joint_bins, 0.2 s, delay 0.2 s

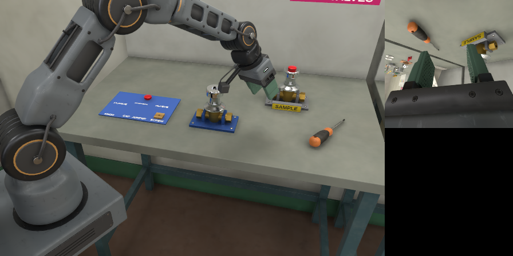R joints 12 37 82 -17 36 11, 653 -160 970, 40 -26 -88, 23 96 -18, 54. Torso joints 476. Base. Camera -95 -588 1430, 59 57 -57, 68 -73 -2

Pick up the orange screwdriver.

135 134 119 146 128 164 146 128 128 128 128
